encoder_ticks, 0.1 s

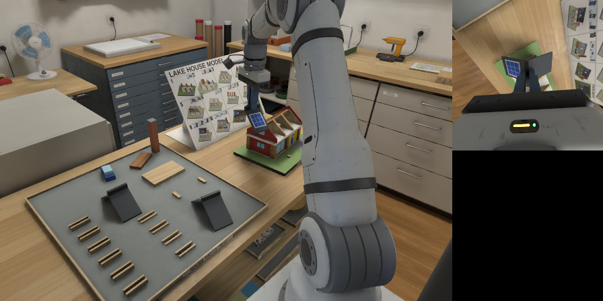R joints 33 34 79 0 67 -110, 570 -334 197, 0 0 -100, 97 -23 0, 7. Torso joints 552. Base. Camera -56 345 585, 63 -57 -52, -67 -74 1
2427,2436,2950,2050,2808,795,7,552,0,0,2048

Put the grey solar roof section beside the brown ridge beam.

2464,2452,2921,2046,2818,648,0,552,0,0,2048
